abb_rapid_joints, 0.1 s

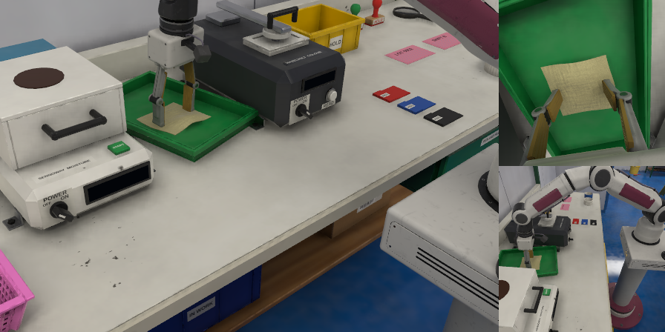R joints -18 58 63 -1 55 8, 675 210 26, 9 2 -100, -18 98 0, 75. Camera -209 794 584, 62 -56 -55, -66 -75 3
MoveAbsJ [-18.0,57.6,62.5,-0.7,54.8,7.7], vmax, fine, tool0;
g_MoveTo 74.6;

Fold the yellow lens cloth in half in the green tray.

MoveAbsJ [-18.1,57.0,64.4,-1.1,54.5,8.1], vmax, fine, tool0;
g_MoveTo 74.5;
